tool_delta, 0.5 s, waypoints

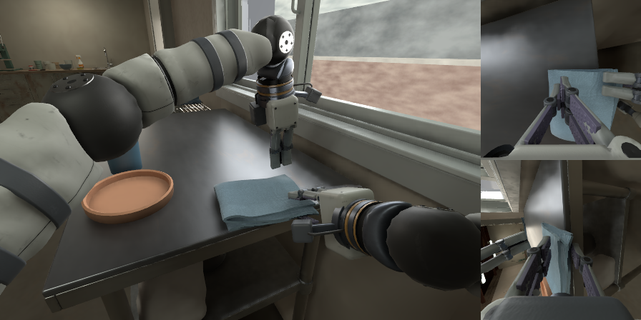R 119 262 347, -22 47 85, 12 88 -46, 36. L 85 207 446, 16 97 20, 26 16 -95, 0. Head 21 25. Camera 285, 0 43 90, 100 0 0

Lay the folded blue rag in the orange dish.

R499514502550500501526 L500500500
